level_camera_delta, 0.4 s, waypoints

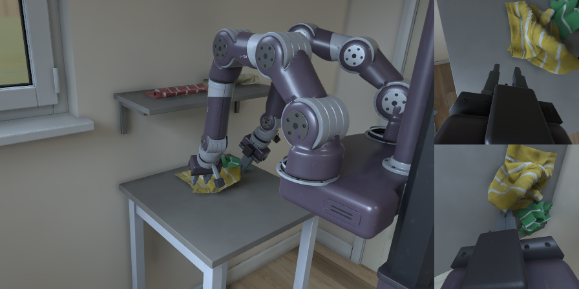R 117 535 1208, -35 89 29, -68 -46 58, 3. L -33 536 1095, -19 81 55, 95 0 32, 31. Base. Camera 1407, 2 35 94, 100 -5 0

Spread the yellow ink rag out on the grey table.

R528497468499498498497 L500500500 B500500500
